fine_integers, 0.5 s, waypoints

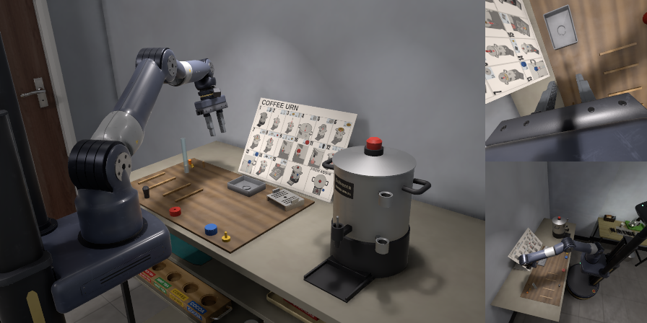R 635 257 971, 0 -26 -97, -100 1 0, 39. Base. Camera -339 -895 1460, 64 67 -38, 71 -70 -6
63493,25736,97074,20736,-20885,2727,3869,0,0,0

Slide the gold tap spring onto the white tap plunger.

63468,25954,97037,20721,-20872,2758,3869,-436,12780,19
